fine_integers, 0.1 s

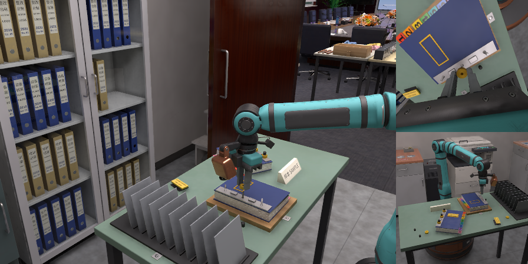R 427 284 112, 0 0 -100, -99 11 0, 24. Base. Camera -248 1011 695, 72 -58 -38, -62 -78 0
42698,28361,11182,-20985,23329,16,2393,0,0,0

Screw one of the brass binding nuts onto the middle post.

42670,28317,10752,-20988,23327,8,41,2,-8,-2
